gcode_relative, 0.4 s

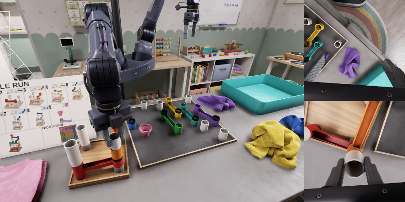R 493 -602 944, 0 0 -100, 33 94 0, 35. L 431 99 1178, 0 0 -100, 0 100 0, 110. Base. Camera 794 -842 1298, -48 72 -50, 83 56 1

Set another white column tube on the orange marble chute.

T1 G91 G1 X-0.2 Y-0.2 Z-5.0 A0.0 B-0.2 C0.0 S48.0
